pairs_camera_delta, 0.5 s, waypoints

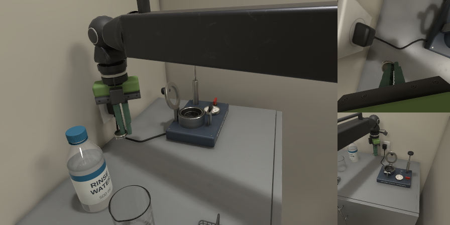R -120 48 604, 9 88 46, 98 -16 11, 6. Camera 1239, -9 -88 -47

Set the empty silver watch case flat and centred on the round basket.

position x=-2 y=-23 z=-12 rotation rx=+0.0 ry=+0.4 rz=+0.2 grip=-1
